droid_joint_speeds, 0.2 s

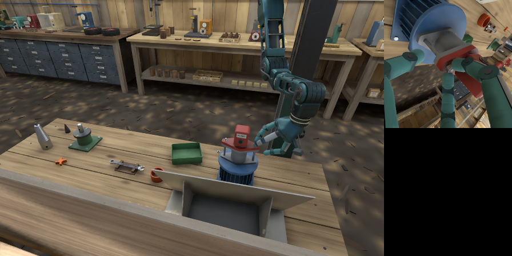R joints -112 28 73 -4 -102 114, 15 419 205, 69 -2 -72, 72 -3 69, 33, tips 0 -46 152, 13 8 154, -12 7 152. Torso joints 834. Base. Camera 50 1076 692, 27 -78 -56, -95 -32 -1

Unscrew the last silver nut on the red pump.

[-0.11, -0.52, 0.85, -0.07, -0.23, -1.36, 0.88, 0.000, 0.000, 0.000, -0.007, -0.006, -0.008, 0.000, 0.000, 0.000, 0.000, 0.000, 0.000, 0.00]
